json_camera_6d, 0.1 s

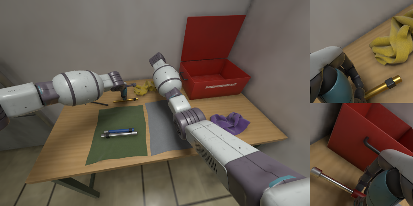R 128 -142 938, 1 70 71, 98 -16 15, 12, tips 22 41 153, 30 73 154, 6 74 154. L -215 -40 868, 0 71 71, 22 69 -69, 0, tips 24 -48 133, 28 -65 136, 9 -54 92. Base. Head -12 45. Camera 1420, 0 -71 -71
{"right": {"position": [0.128, -0.142, 0.938], "rotation": [-0.217, -0.696, 0.685, 0.976, -0.161, 0.145], "gripper": 0.012, "thumb": [0.022, 0.041, 0.153], "index": [0.030, 0.073, 0.154], "middle": [0.006, 0.074, 0.154]}, "left": {"position": [-0.215, -0.040, 0.868], "rotation": [0.976, -0.152, 0.156, 0.217, 0.692, -0.688], "gripper": 0.000, "thumb": [0.024, -0.048, 0.133], "index": [0.028, -0.065, 0.136], "middle": [0.009, -0.054, 0.092]}, "base": [0.000, 0.000, 0.000], "head": [-0.211, 0.786]}

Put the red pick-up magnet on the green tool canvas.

{"right": {"position": [0.124, -0.154, 0.921], "rotation": [-0.276, -0.685, 0.674, 0.961, -0.203, 0.187], "gripper": 0.000, "thumb": [0.023, 0.058, 0.148], "index": [0.030, 0.063, 0.151], "middle": [0.006, 0.068, 0.152]}, "left": {"position": [-0.216, -0.040, 0.868], "rotation": [0.976, -0.152, 0.156, 0.217, 0.692, -0.688], "gripper": 0.000, "thumb": [0.025, -0.051, 0.132], "index": [0.029, -0.061, 0.134], "middle": [0.009, -0.054, 0.089]}, "base": [0.000, 0.000, 0.000], "head": [-0.212, 0.786]}
